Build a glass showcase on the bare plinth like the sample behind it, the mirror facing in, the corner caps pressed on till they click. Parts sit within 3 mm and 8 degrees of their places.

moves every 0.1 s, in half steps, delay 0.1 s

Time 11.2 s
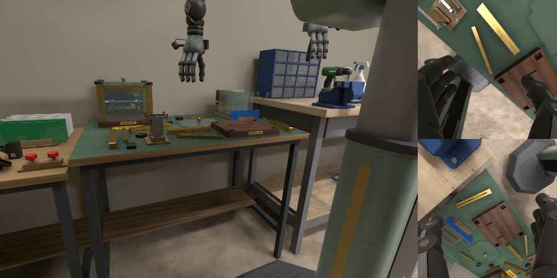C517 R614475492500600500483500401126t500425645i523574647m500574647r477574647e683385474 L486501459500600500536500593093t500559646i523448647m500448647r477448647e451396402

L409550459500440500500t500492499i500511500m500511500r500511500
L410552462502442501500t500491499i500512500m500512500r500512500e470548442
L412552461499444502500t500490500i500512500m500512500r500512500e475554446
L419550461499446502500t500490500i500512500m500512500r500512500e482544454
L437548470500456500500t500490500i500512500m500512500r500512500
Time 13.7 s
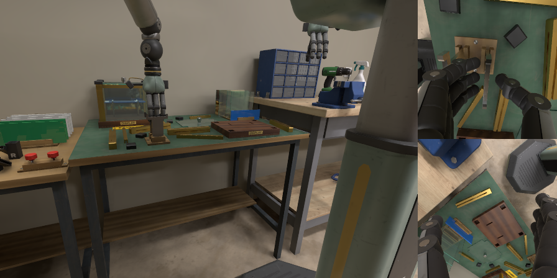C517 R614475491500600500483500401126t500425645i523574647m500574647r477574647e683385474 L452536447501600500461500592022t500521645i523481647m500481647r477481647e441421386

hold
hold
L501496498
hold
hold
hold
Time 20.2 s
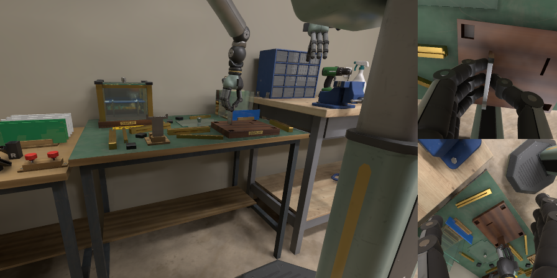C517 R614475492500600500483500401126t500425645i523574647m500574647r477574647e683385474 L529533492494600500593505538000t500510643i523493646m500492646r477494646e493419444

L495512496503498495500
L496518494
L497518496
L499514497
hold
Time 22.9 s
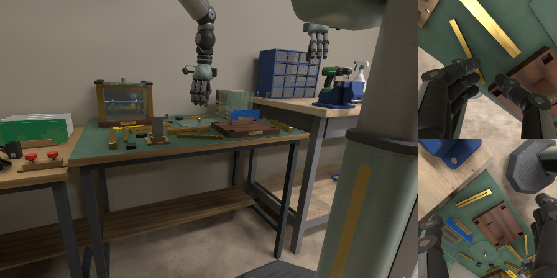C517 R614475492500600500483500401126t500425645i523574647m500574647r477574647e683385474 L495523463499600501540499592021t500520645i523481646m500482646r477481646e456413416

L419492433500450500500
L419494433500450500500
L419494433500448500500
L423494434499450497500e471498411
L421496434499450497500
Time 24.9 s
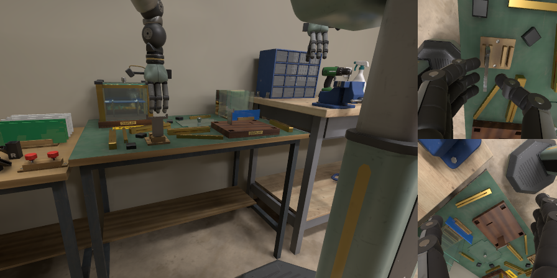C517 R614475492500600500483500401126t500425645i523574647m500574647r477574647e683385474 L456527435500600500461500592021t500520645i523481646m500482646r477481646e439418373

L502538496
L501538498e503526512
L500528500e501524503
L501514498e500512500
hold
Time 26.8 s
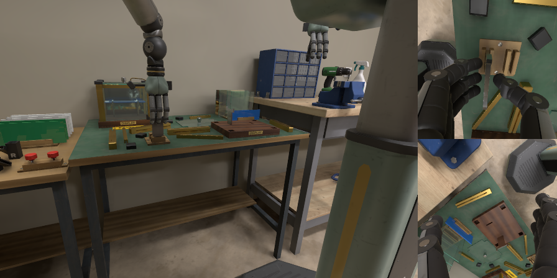C517 R614475491500600500483500401126t500425645i523574647m500574647r477574647e683385474 L457536435500600500461500592014t500517645i523485646m500485646r477484646e439423375

Li500504500m500504500r500504500
Lt500495500i500504500m500504500r500504500
Lt500495500i500504500m500504500r500504500
Li500504500m500504500r500504500
Lt500501500i500505500m500499500r500504500
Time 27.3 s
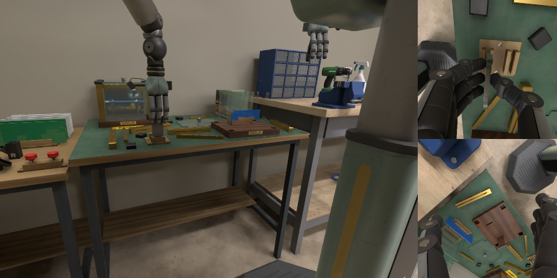C517 R614475491500600500483500401126t500425645i523574647m500574647r477574647e683385474 L457536435500600500461500592004t500511645i523490646m500489647r477490646e439423375

L501494498t500499500i500501500m500501500r500501500
L500474500t500487494i500505497m500506497r500505497
L502448501t500475487i500510495m500513495r500510495
L503426499t500469480i500515492m500516492r500515492
L504414500t500472481m500516492r500515493
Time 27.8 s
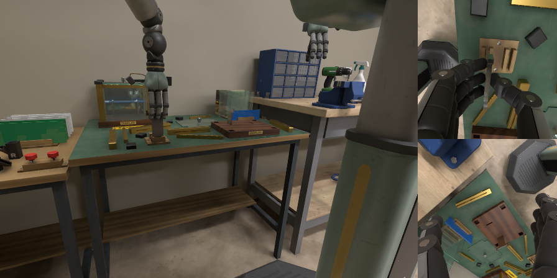C517 R614475491500600500483500401126t500425645i523574647m500574647r477574647e683385474 L456531435500600500461500592001t500509645i523491646m500491646r477492646e439421373

L515408510500494500500t500473482i500516492m500517492
L533412520500486500500t500473483e505464518
L554434535501476498500e507468541
L574456549499468497500e513478570
L584478556499466497500e519476586
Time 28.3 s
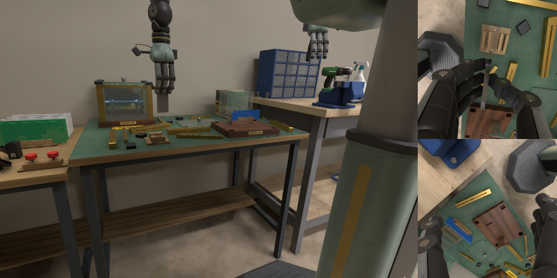C517 R614475491500600500483500401126t500425645i523574647m500574647r477574647e683385474 L463509440500600501451499587000t500508644i523492646m500491646r477492646e439413374

L588488557499464497500e528472595
L589492555501462498500e531482592
L587496555501462498500e534494587
L585500554500462496500e539502585
L585498554500462496500
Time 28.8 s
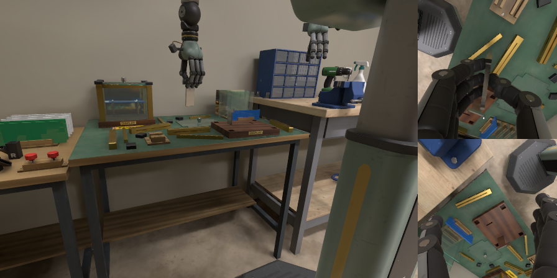C517 R614475492500600500483500401126t500425645i523574647m500574647r477574647e683385474 L487505455501600501425500566000t500508644i523492646m500491646r477492646e446408398

L585498554502462496500
L587498555502462496500e551506575
L585498554499462497500e560488575
L589498555499462497500e570490577
L585498554499462497500e566504567
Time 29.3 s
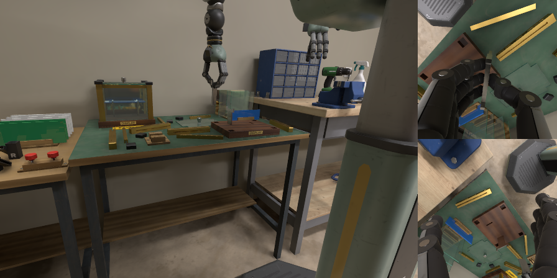C517 R614475491500600500483500401126t500425645i523574647m500574647r477574647e683385474 L511506471504600501406503534000t500508644i523492646m500491646r477492646e460408420

L585498554500462496500e567514560
L584498556500462496500e570518558
L584498556500462496500e574516553
L585502554499464497500
L585508554499464497500
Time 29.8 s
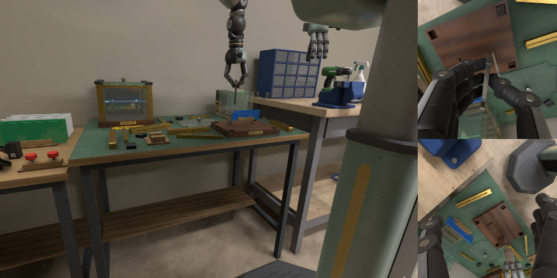C517 R614475492500600500483500401126t500425645i523574647m500574647r477574647e683385474 L534506487507600502400507499000t500508644i523492646m500491646r477492646e479410437

L582516552500464496500
L575532547500466496500
L554556535501474498500t500474484m500518492
L533578520500484500500
L513578506
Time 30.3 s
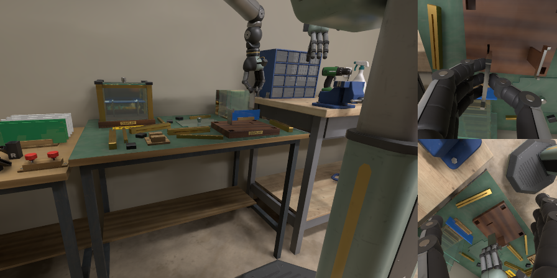C517 R614475492500600500483500401126t500425645i523574647m500574647r477574647e683385474 L556514501509600502406509468000t500508644i523492646m500491646r477492646e501420447

L501562498
L497538496
L497516496
hold
hold
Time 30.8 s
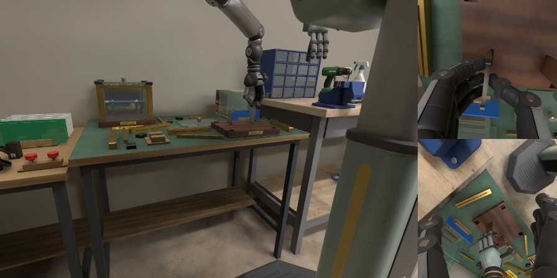C517 R614475491500600500483500401126t500425645i523574647m500574647r477574647e683385474 L558528502509600502407509465000t500508644i523492646m500491646r477492646e506429448

hold
hold
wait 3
L498496495
hold
L497498496
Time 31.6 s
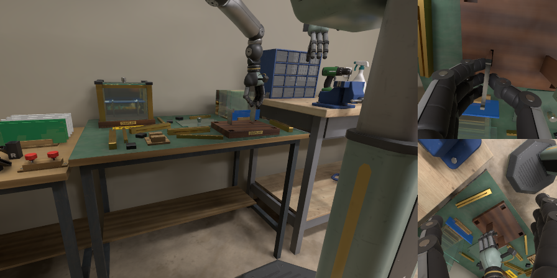C517 R614475492500600500483500401126t500425645i523574647m500574647r477574647e683385474 L558528502509600503407509465000t500508644i523492646m500491646r477492646e506429448

Le506494501
hold
L499500497500498500500
L496508498498496499500
L496508498497494501500
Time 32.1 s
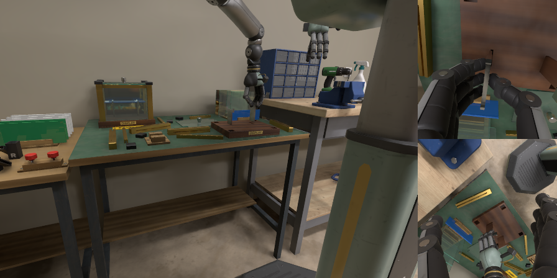C517 R614475491500600500483500401126t500425645i523574647m500574647r477574647e683385474 L557529502509600502407509464000t500508644i523492646m500491646r477492646e506429448

L496506498
L497506496
L499512497
L499512497
hold
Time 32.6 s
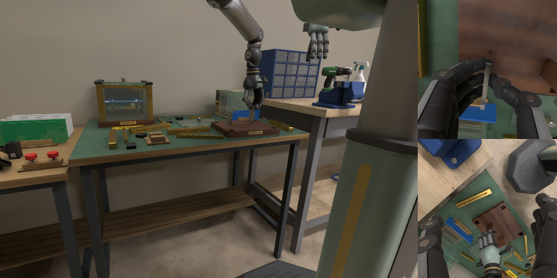C517 R614475492500600500483500401126t500425645i523574647m500574647r477574647e683385474 L557532503508600501408508462000t500508644i523492646m500491646r477492646e507431448

hold
hold
L501506498501500503500t500475485i500516492m500518491r500516492
L504516497502500505500
L502520496
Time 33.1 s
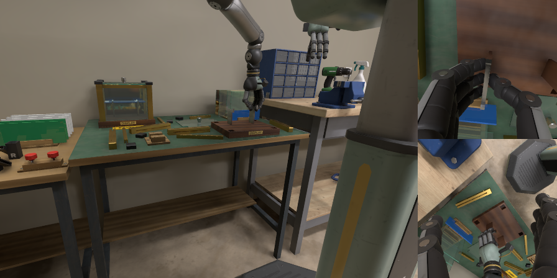C517 R614475491500600500483500401126t500425645i523574647m500574647r477574647e683384474 L557534503507600502408507462000t500508644i523492646m500491646r477492646e509432448

L499516497
L499508497
hold
hold
hold
R486506511504518502500t500501500i500499500m500499500r500499500 Lt500480490i500512495m500514494r500512495
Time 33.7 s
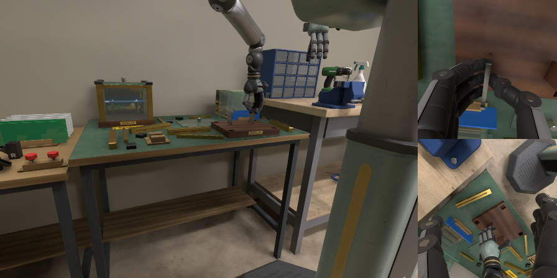C517 R614475491500600500483500401126t500425645i523574647m500574647r477574647e683384474 L557536503506600502408506462000t500508644i523492646m500491646r477492646e511434449

R469514523505536503500t500505500i500495500m500495500r500495500 Lt500493497i500504498m500505498r500504498
R459518531507548503500t500508500i500492500m500492500r500492500 L499500497t500501500i500499500m500499500r500499500
R452522539508558506500t500510500i500490500m500490500r500490500
R452522541508560506500t500510500i500490500m500490500r500490500e458502529 Li500499500m500499500
R452522541507560508500t500508500i500489500m500489500r500489500e451502528 Lt500500499r500499500
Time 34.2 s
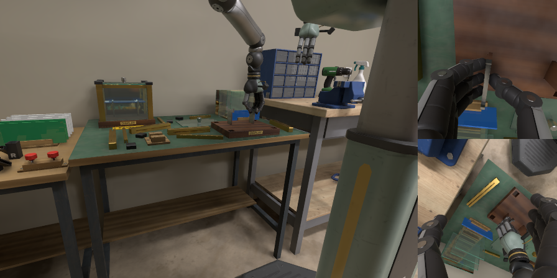C517 R606479499498600505450503413115t500432645i523565647m500565647r477565647e676385479 L557536503506600502408506462003t500510645i523490646m500489646r477490646e511433449

R450522540506560510500t500507499i500489499m500489499r500489499e454506527 L500498496t500502500i500497500m500497500r500497500
R452522539508560511500t500506499i500489499m500489499r500489499 L500492496t500508500i500493500m500493500r500492500
R452524539508560511500t500506500i500490500m500490500r500490500 L499468497t500514500i500489500m500490500r500489500
R452524541506562512500t500507499i500489500m500489500r500489500 L493442497500504500500t500514500i500488500m500488500r500488500
R449524542505562513500t500508499i500489500m500489500r500489500 L469432496502526501500t500513500i500488500m500488500r500488500
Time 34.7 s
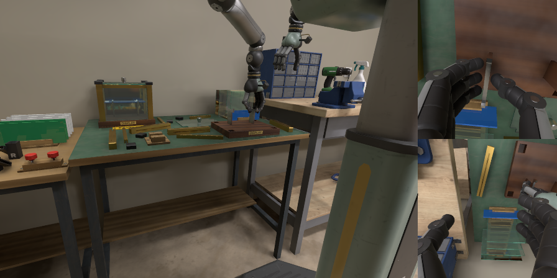C517 R593486511495599513411501455089t500443645i523549646m500549646r477549646e663387486 L558534503506600502408506462015t500516645i523484646m500483646r477484646e510432449

R450522540507560514500t500510500i500488500m500488500r500488500e454518522 L444434496503552504500t500512500i500488500m500488500r500488500
R450522540507560514500t500510500i500488500m500488500r500488500 L432436494503564504500t500512500i500488500m500488500r500488500
R451522539506560516500t500510500i500488500m500488500r500488500 L430436493501564503500t500513500i500488500m500488500r500488500e459432487
R452526539503560517500t500510500i500488500m500488500r500488500 L430436493500564504500t500513500i500488500m500488500r500488500
R453524542503558517500t500510500i500488500m500488500r500488500 L434438495500564504500t500513500i500488500m500488500r500488500
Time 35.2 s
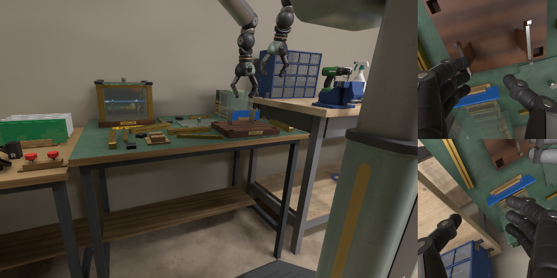C517 R579493524491597520401489512060t500454645i523532647m500532647r477532647e651393493 L543516502504600502400504506051t500534645i523466646m500466647r477466646e497416446

R451528543504560520500t500511500i500489500m500489500r500489500 L432436494500566504500t500513500i500488500m500488500r500488500
R450530540504558520500t500512500i500495500m500495500r500495500e456534514 L432436494500564504500t500513500i500488500m500488500r500488500
R452532541504558520500t500512500i500495500m500495500r500495500e452536513 L432436494500564504500t500513500i500488500m500488500r500488500
R450536540503558521500t500512500e452544513 L430436493500564504500t500513500i500488500m500488500r500488500
R452548539500556522500t500509500i500499500m500499500r500499500 L432436494498564504500t500513500i500488500m500488500r500488500
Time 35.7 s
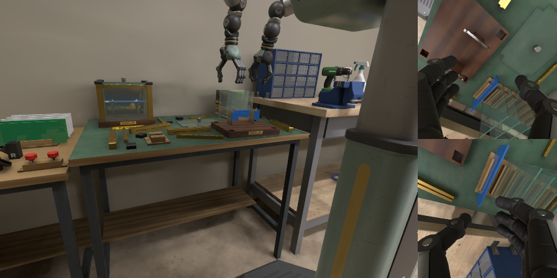C517 R566501536488595528426473561033t500469645i523520647m500520647r477520647e639402497 L525499501501600501422500562086t500552645i523449647m500448647r477448647e489399440

R456560537501550521500t500509497i500494498m500494498r500494498 L432436494498566504500t500513500i500488500m500489500r500488500
R470574526501536516500t500501500i500499500m500499500r500499500 L434438495498564504500t500511500i500489500m500489500r500489500
R481582513501524512500t500502500e470564503 L432436494498564504500t500511500i500490500m500489500r500490500
R492578503t500506499i500498500m500498500r500498500e473552501 L432436494498566504500t500507501i500492500r500493500e497462479
R498562499t500518493i500491497m500491497r500491497e480540500 L436440496498562504500t500507500r500496500e499472484
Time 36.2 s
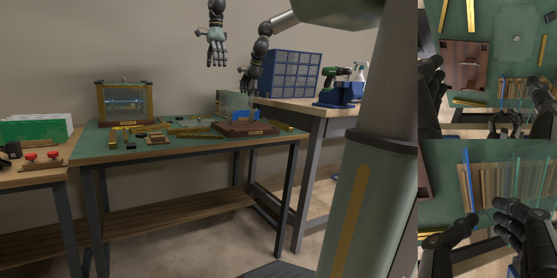C517 R556520545485593533461464585020t500478644i523516646m500516646r477516646e629418499 L506482500498600500472499596122t500569645i523430647m500429647r477430647e485384431

R501534498502500501500t500501500i500502500m500502500r500502500 L445450494498552504500e498484490
R502510496t500497502i500504501m500504501r500504501 L458460495498540504500e500492496
L478476496499524502500
L495492497
hold
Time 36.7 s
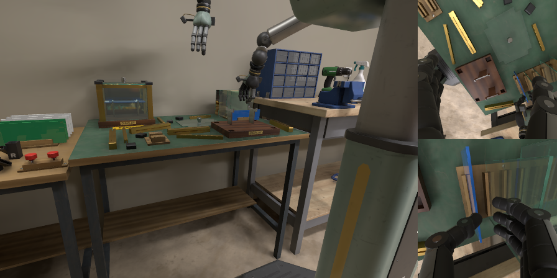C517 R555529545485593534463463585016t500483644i523516646m500516646r477516646e627423499 L493470500496600500515500599126t500576645i523425647m500426647r477426647e483378427

hold
hold
hold
L502500496
R504496497
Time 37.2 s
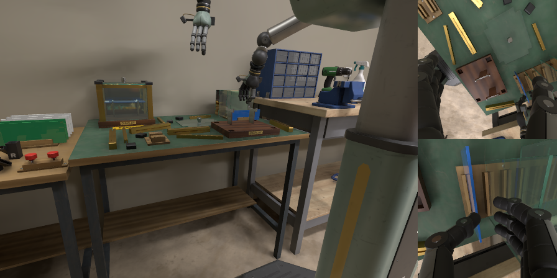C517 R555528545485593534463463585018t500481645i523517646m500517646r477517646e627423499 L493470500496600500515501599126t500576645i523425647m500426647r477426647e483378427

L502500496
R503498499
hold
hold
R501528494
R501554489500502500500
